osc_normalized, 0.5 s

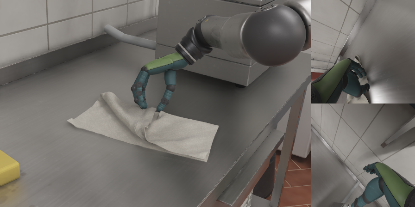R 663 -40 1239, 0 0 -100, 100 2 0, 96, tips 15 -12 123, 21 106 124, 4 106 125, -13 107 122, -28 104 102. L 532 242 877, 2 38 -92, -100 -4 -4, 24, tips 15 -27 124, 21 -66 126, 4 -66 125, -13 -65 121, -28 -67 109. Camera 288 1147 1313, 23 -88 -42, -96 -28 7

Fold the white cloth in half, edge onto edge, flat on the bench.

[0.000, 0.000, 0.000, 0.000, 0.000, 0.000, -1.00, 0.000, 0.000, 0.000, 0.000, 0.000, 0.000, 0.000, 0.000, 0.000, 0.000, 0.000, 0.000, 0.000, 0.000, 0.000, 0.042, 0.002, 0.000, 0.000, 0.000, 0.000, 0.88, 0.001, -0.052, -0.001, 0.000, 0.055, 0.001, 0.000, 0.052, 0.000, 0.000, 0.049, 0.001, 0.001, 0.053, 0.000]
